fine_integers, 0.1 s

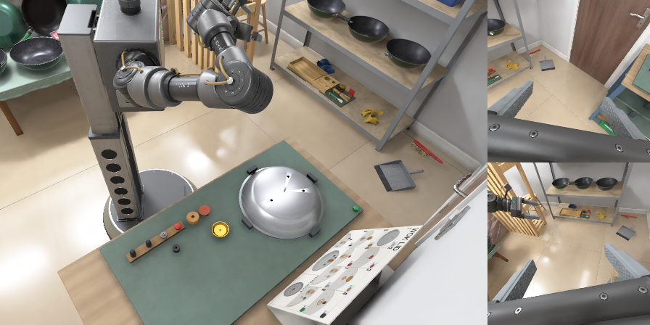R 396 -64 1323, 46 69 -56, 85 -53 5, 110. L 488 378 1145, 79 -33 -52, -42 -90 -7, 110. Base. Camera 192 -1069 1904, 17 62 -77, 98 -14 10
39569,-6442,132270,-21292,-12154,-11733,11000,48781,37784,114501,25425,-6163,14513,11000,0,0,0

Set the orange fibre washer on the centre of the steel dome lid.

39909,-6580,132160,-21299,-12138,-11709,11000,49120,37642,114385,25449,-6164,14472,11000,25,-1,-440
